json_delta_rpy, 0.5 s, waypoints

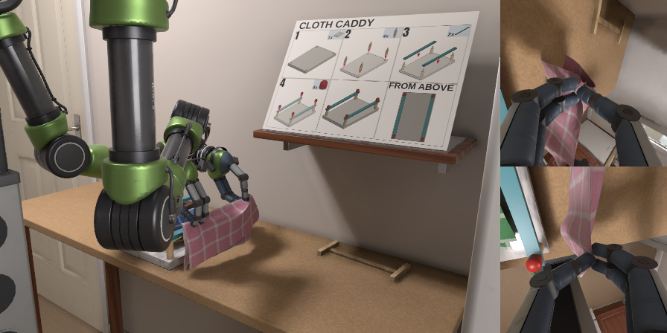R 337 -72 136, 0 -29 -96, 1 -96 29, 0, tips 0 4 141, 12 17 145, -12 16 145. L 527 -83 144, 0 -75 -66, 0 -66 75, 0, tips 0 0 143, 12 -14 144, -12 -12 146. Base. Camera -344 -738 501, 78 57 -24, 59 -81 1

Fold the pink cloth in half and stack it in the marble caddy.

{"right": {"position": {"x": -0.4, "y": -1.3, "z": 0.0}, "rotation": {"roll": 0.1, "pitch": 0.0, "yaw": 0.0}, "thumb": {"thumb_x": 0.0, "thumb_y": 7.3, "thumb_z": -4.0}, "index": {"index_x": 0.0, "index_y": -7.4, "index_z": -2.5}, "middle": {"middle_x": 0.0, "middle_y": -8.0, "middle_z": -2.8}}, "left": {"position": {"x": -0.2, "y": -1.3, "z": 0.1}, "thumb": {"thumb_x": 0.0, "thumb_y": -10.5, "thumb_z": -6.1}, "index": {"index_x": 0.0, "index_y": 4.0, "index_z": -1.7}, "middle": {"middle_x": 0.0, "middle_y": 11.8, "middle_z": -4.5}}}
